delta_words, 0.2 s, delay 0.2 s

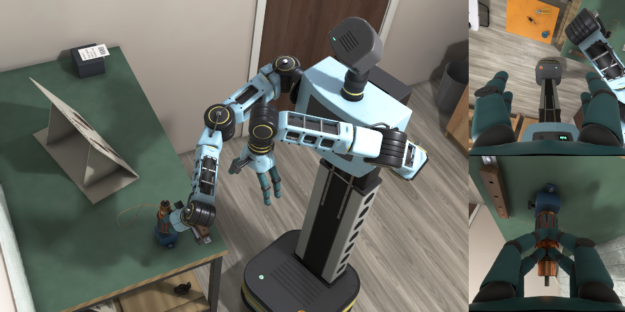R -85 1489 1041, -39 81 45, -76 0 -65, 0, tips 19 -5 131, 19 8 131, -19 9 131, -19 -10 131. L 134 1154 938, 0 100 0, -68 0 73, 112, tips 19 66 131, 19 -66 131, -19 -66 131, -19 66 131. Base. Camera 1631, 5 75 66, 100 -7 0

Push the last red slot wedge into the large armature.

R right 1 down 5 near 1 tipaway 0t500502499i500497499m500495498r500505498 L right 0 tipaway 0 B500500500
